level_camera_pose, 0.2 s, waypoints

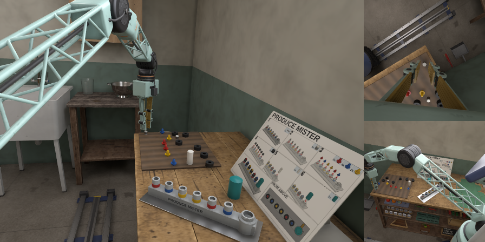R -167 448 1193, 0 100 -1, 45 1 89, 30. Base. Camera 1374, 2 33 94, 100 -6 0
R458612548500600499545501589030 B500500500

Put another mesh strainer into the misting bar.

R459612548500600500545500589030
